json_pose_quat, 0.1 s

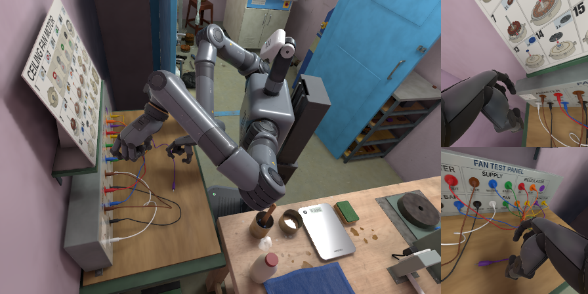R 376 172 118, 12 37 -92, 93 -36 -2, 18, tips 17 22 107, 26 70 109, 6 44 75, -13 40 66. L 470 388 383, 3 15 -99, -61 -78 -13, 18, tips 18 -22 107, 26 -70 109, 6 -44 75, -13 -40 67. Base. Camera 282 818 951, -7 -67 -74, -99 -7 16
{"right": {"position": [0.376, 0.172, 0.118], "rotation": [0.120, -0.810, -0.551, -0.158], "gripper": 0.018, "thumb": [0.017, 0.022, 0.107], "index": [0.026, 0.070, 0.109], "middle": [0.006, 0.044, 0.075], "ring": [-0.013, 0.040, 0.066]}, "left": {"position": [0.470, 0.388, 0.383], "rotation": [0.075, -0.943, 0.323, 0.011], "gripper": 0.018, "thumb": [0.018, -0.022, 0.107], "index": [0.026, -0.070, 0.109], "middle": [0.006, -0.044, 0.075], "ring": [-0.013, -0.040, 0.067]}, "base": [0.000, 0.000, 0.000]}

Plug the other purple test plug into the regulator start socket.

{"right": {"position": [0.368, 0.201, 0.076], "rotation": [0.156, -0.761, -0.622, -0.103], "gripper": 0.019, "index": [0.027, 0.071, 0.109], "ring": [-0.013, 0.040, 0.067]}, "left": {"position": [0.471, 0.387, 0.383], "gripper": 0.019, "index": [0.026, -0.071, 0.109], "middle": [0.006, -0.044, 0.074]}}
